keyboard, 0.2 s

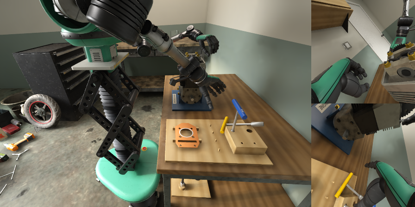R 243 340 567, 47 82 -32, 49 6 87, 96, tips 15 -21 119, 22 117 119, 4 135 117, -15 130 111, -33 115 94. L 302 201 878, 27 81 -52, -35 59 73, 16, tips 15 -31 124, 21 -62 125, 4 -62 125, -12 -63 122, -28 -65 109. Base. Camera 1242, -3 51 86, 100 6 0

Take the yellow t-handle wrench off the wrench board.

R> d11 f29 s4
